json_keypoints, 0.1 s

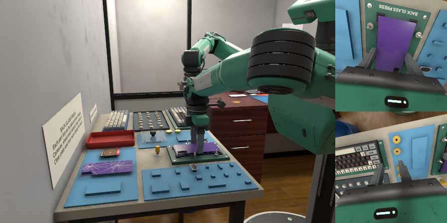R 459 -236 117, 0 0 -100, -2 100 0, 36. L 494 -4 37, 0 0 -100, -1 100 0, 73. Base. Camera 692 735 377, -12 -95 -27, -99 13 -1
{"right": {"points": [458.9, -236.1, 237.2, 459.4, -263.8, 117.2, 458.2, -207.8, 117.3]}, "left": {"points": [493.4, -4.3, 156.5, 492.9, 42.1, 36.5, 494.2, -50.8, 36.5]}, "base": [0.0, 0.0, 0.000]}

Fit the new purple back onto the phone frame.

{"right": {"points": [458.7, -236.2, 237.4, 459.2, -263.9, 117.3, 458.1, -207.9, 117.4]}, "left": {"points": [493.8, -3.8, 154.7, 493.3, 41.7, 34.7, 494.5, -49.5, 34.7]}, "base": [0.2, -0.1, 0.000]}
